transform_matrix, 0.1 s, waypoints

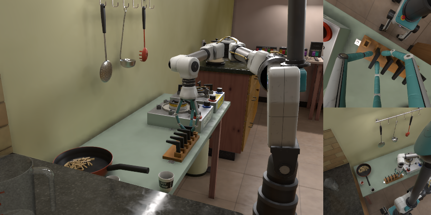R 396 -191 852, -5 0 -100, 8 100 0, 29, tips 0 -21 199, 18 11 199, -18 10 199. Camera 142 1017 1357, 29 -90 -31, -95 -31 1
matrix: -0.995 0.082 -0.054 0.396 0.082 0.997 0.003 -0.191 0.054 -0.002 -0.999 0.852; gripper: 0.029; thumb: 0.000 -0.021 0.199; index: 0.018 0.011 0.199; middle: -0.018 0.010 0.199

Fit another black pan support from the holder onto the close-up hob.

matrix: -0.995 0.083 -0.055 0.396 0.083 0.997 0.003 -0.191 0.055 -0.002 -0.999 0.853; gripper: 0.007; thumb: 0.000 -0.005 0.195; index: 0.009 0.006 0.199; middle: -0.009 0.005 0.199
